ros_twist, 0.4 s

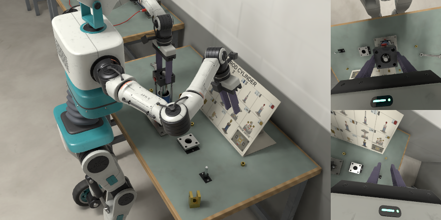R 466 -408 307, 31 -13 -94, 17 -97 19, 36. L 344 -59 280, 0 0 -100, -1 100 0, 76. Base. Camera -292 -1310 1278, 35 68 -65, 89 -45 1

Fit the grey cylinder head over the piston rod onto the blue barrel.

right_twist: {linear: {x: 0.000, y: 0.000, z: 0.000}, angular: {x: 0.00, y: 0.00, z: 0.00}}
right_gripper: {position: 0.036}
left_twist: {linear: {x: 0.000, y: 0.000, z: -0.063}, angular: {x: 0.00, y: 0.00, z: 0.00}}
left_gripper: {position: 0.066}
cmd_vel: {linear: {x: 0.000, y: 0.000}, angular: {z: 0.000}}
